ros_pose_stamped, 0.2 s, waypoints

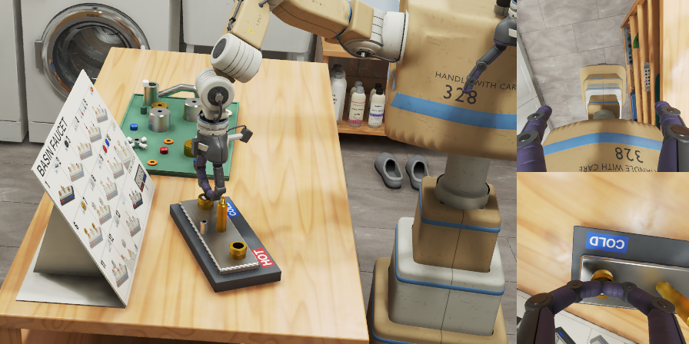R 377 -555 923, 0 0 -100, 82 57 0, 0, tips 0 -9 130, 0 6 131. L 284 -8 1186, 0 0 -100, 0 -100 0, 126, tips 0 75 146, 0 -74 147. Base. Camera 1847 -322 1810, -87 -8 -48, -13 99 8
right_pose: {position: {x: 0.3768, y: -0.5547, z: 0.9234}, orientation: {x: -0.462, y: -0.887, z: 0.000, w: 0.002}}
right_gripper: {position: 0.0000}
right_thumb: {thumb_x: 0.0000, thumb_y: -0.0087, thumb_z: 0.1303}
right_index: {index_x: 0.0000, index_y: 0.0063, index_z: 0.1311}
left_pose: {position: {x: 0.2838, y: -0.0079, z: 1.1860}, orientation: {x: -1.000, y: 0.000, z: 0.001, w: 0.001}}
left_gripper: {position: 0.1261}
left_thumb: {thumb_x: 0.0000, thumb_y: 0.0746, thumb_z: 0.1460}
left_index: {index_x: 0.0000, index_y: -0.0740, index_z: 0.1465}
base: {forward: 0.0000, left: 0.0000, turn_left: 0.000}

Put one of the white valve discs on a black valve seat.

right_pose: {position: {x: 0.3767, y: -0.5546, z: 0.9234}, orientation: {x: -0.462, y: -0.887, z: 0.000, w: 0.002}}
right_gripper: {position: 0.0004}
right_thumb: {thumb_x: 0.0000, thumb_y: -0.0056, thumb_z: 0.1287}
right_index: {index_x: 0.0000, index_y: 0.0011, index_z: 0.1286}
left_pose: {position: {x: 0.2839, y: -0.0080, z: 1.1860}, orientation: {x: -1.000, y: 0.000, z: 0.002, w: 0.001}}
